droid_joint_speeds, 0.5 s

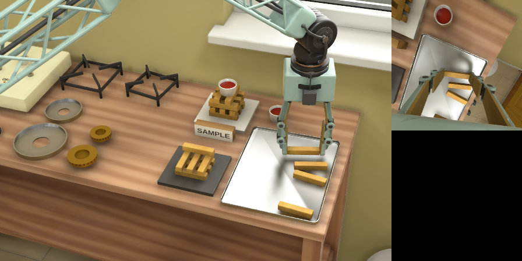R joints -45 60 69 0 51 -60, 723 695 46, 0 0 -100, 96 27 0, 83. Torso joints 157. Base. Camera 960 -603 1131, -30 73 -62, 94 35 -4

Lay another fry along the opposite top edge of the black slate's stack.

[-0.04, -0.31, 0.54, 0.01, -0.23, 0.19, 0.53, 0.000, 0.000, 0.000, 0.000]
